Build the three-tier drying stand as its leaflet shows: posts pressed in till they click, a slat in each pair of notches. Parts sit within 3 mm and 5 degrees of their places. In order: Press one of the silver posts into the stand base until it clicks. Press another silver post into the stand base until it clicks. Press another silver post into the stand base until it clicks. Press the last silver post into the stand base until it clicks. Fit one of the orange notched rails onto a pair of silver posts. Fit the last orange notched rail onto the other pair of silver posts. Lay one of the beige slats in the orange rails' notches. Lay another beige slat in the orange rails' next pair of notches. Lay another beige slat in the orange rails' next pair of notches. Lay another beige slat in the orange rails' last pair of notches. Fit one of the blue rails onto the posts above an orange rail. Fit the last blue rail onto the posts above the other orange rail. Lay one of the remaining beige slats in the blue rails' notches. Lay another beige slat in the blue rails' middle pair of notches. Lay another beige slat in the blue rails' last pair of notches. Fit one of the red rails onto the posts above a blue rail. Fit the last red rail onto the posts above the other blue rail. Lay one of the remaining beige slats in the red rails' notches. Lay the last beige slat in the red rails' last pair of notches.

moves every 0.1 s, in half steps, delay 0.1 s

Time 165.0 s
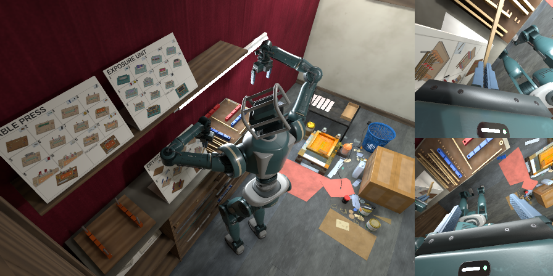C548 R580734585500600500585500552110e644706556 L491817520500600501593501464004e446767460

L438500419498538500500
L455500442498526500500
L472500463498516500500
L486502483500508500500
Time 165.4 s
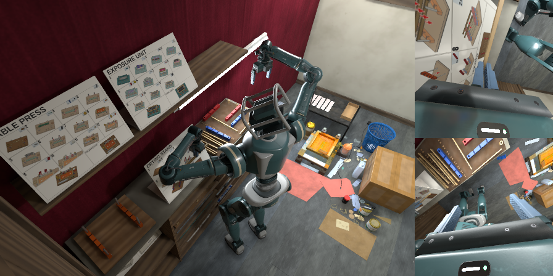C548 R580734585500600501585500552110e644706556 L478817503500600500579500439004e449767434

hold
L498500500
hold
hold
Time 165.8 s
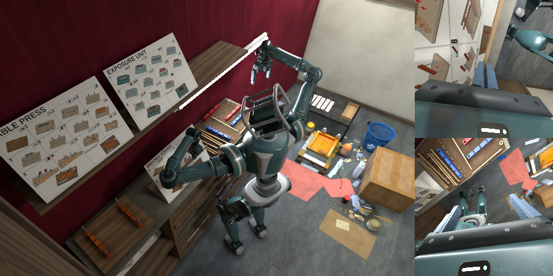C548 R580734585500600501585500552110e644706556 L476817501500600500577500436004e450767431

B499503500
B497509500
B494516500
B492522500
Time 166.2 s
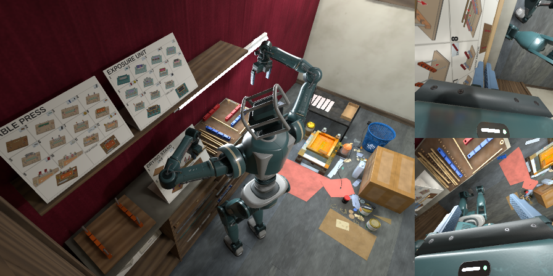C548 R579735584500600500585500552110e643706555 L475817499500600500577500436004e449767430

B491526500
B490530500
B489534500
B488536500
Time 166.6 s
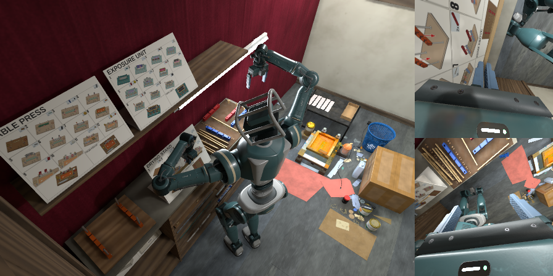C548 R571735574500600500585500552110e636706546 L467817489500600500577500436004e442767421

L500500498 B487536500
B487535500
B488534500
B489531500
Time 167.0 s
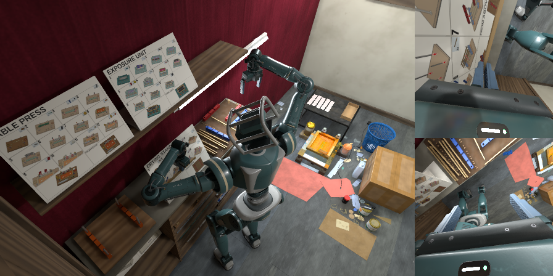C548 R561734561500600501585499552110e626706534 L457817476500600500577500436004e432767408

B490528500
B492523500
B494517500
B496511500
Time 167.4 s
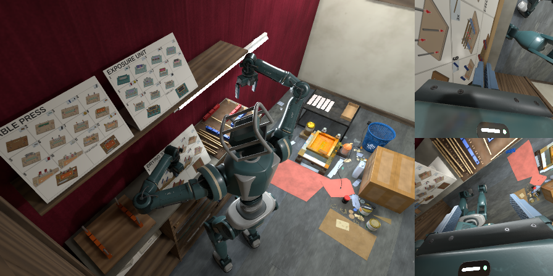C548 R554734552500600501585499552110e618706524 L450817467500600501577500436004e424767398

hold
hold
hold
hold
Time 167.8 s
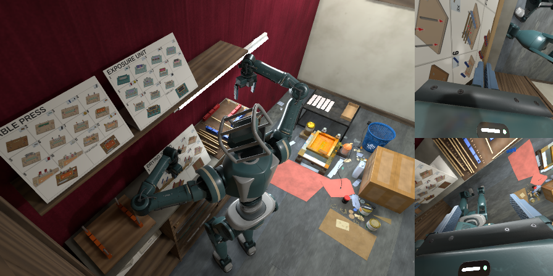C548 R553734550500600501585499552110e616706521 L449817466500600500577500436004e422767396

hold
L489500486
L477500470
L460500447
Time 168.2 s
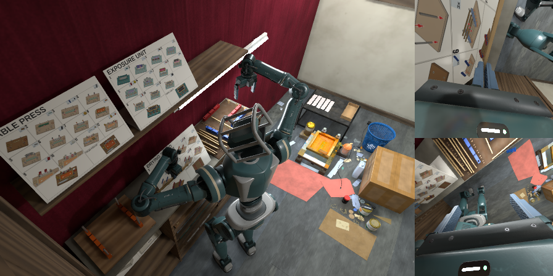C548 R553734551500600501585500552110e616706522 L447817464500600500577500436004e422767395

L443500426
L427500407
L419500397
L414500394e578498406
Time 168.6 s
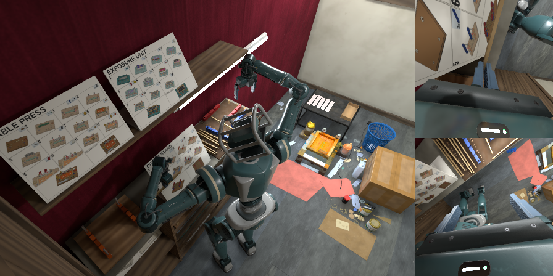C548 R552734550500600501585500552110e616706521 L434817447500600501577500436004e432767375

L408500397e570500428
L402502404e552500454
L392504415e528502476
L380506438
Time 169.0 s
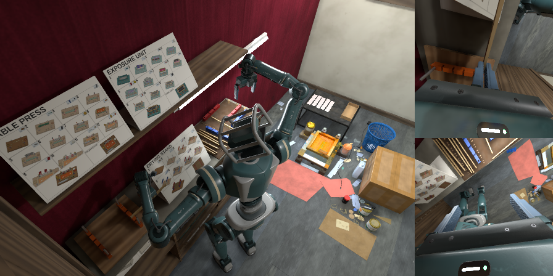C548 R553734550500600501585500552110e616706521 L415817426500600501577500437004e447766359

L372512458500500500500
L369532473
L371548481
L371554481
